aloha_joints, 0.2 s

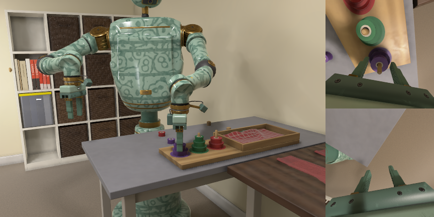R joints 58 47 -61 103 106 -118 13, 457 -258 926, 0 -1 -100, 97 -25 0, 50. L joints 61 12 -55 49 81 -104 -31, 579 164 835, -1 -1 -100, 100 -4 -1, 60. Torso joints 368. Base. Camera 1509 147 1155, -98 -4 -20, -4 100 -2
[1.060, 0.206, -0.952, 0.862, 1.415, -1.817, -0.549, 0.55, 1.019, 0.827, -1.065, 1.804, 1.845, -2.057, 0.225, 0.45, 0.368, 0.000, 0.000, 0.000]

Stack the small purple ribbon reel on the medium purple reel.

[1.066, 0.216, -0.946, 0.891, 1.435, -1.852, -0.522, 0.55, 1.019, 0.827, -1.065, 1.805, 1.845, -2.057, 0.225, 0.45, 0.368, 0.000, 0.000, 0.000]
